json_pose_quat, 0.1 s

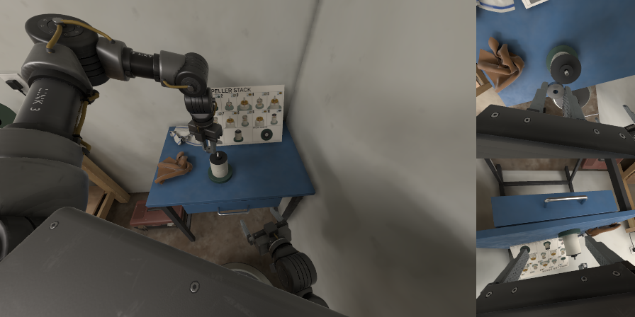R 346 19 870, 67 57 -47, -65 76 0, 110. L 506 268 992, 0 0 -100, -12 -99 0, 30. Base. Head 18 50. Camera 124 24 1455, 61 20 -77, 31 -95 0
{"right": {"position": [0.346, 0.019, 0.870], "rotation": [0.483, -0.294, 0.805, 0.179], "gripper": 0.110}, "left": {"position": [0.506, 0.268, 0.992], "rotation": [0.002, 0.998, -0.060, -0.002], "gripper": 0.030}, "base": [0.000, 0.000, 0.000], "head": [0.313, 0.874]}

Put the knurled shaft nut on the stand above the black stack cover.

{"left": {"position": [0.523, 0.250, 0.994], "rotation": [0.002, 0.998, -0.061, 0.000], "gripper": 0.025}}
